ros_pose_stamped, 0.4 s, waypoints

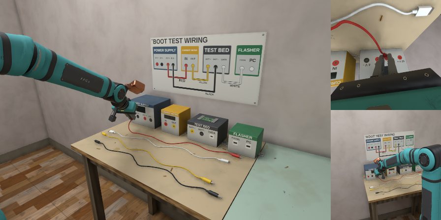R 725 166 78, 62 21 -76, -31 95 0, 11. Camera 56 -534 439, 76 56 -33, 58 -81 -3
pose: {position: {x: 0.7246, y: 0.1661, z: 0.0784}, orientation: {x: -0.146, y: 0.926, z: 0.057, w: 0.344}}
gripper: {position: 0.0107}

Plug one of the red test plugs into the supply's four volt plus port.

pose: {position: {x: 0.7418, y: 0.1506, z: 0.0649}, orientation: {x: -0.013, y: 0.936, z: 0.006, w: 0.352}}
gripper: {position: 0.0005}
